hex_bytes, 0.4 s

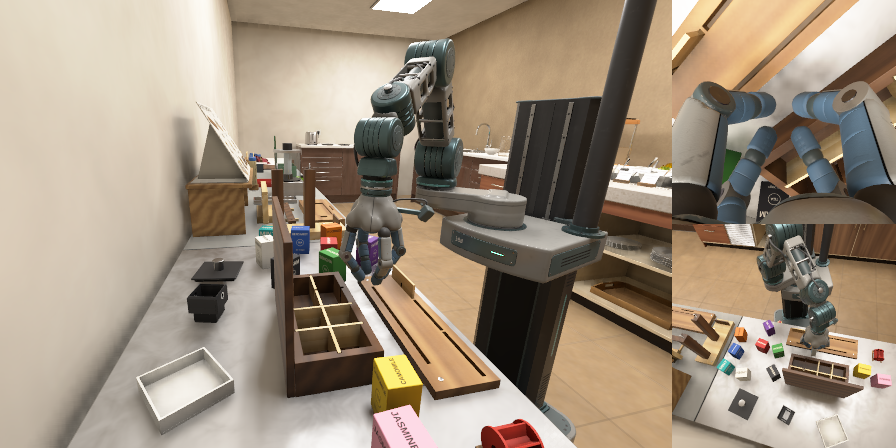R 78 274 596, 0 100 -1, -96 0 -29, 28, tips 0 -23 157, 24 0 157, 0 23 157, -23 0 157. Camera 376, 1 28 96, 100 -2 0

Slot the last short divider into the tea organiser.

7405FC7F37F87F8B98D44800800800800800800800800800800800800
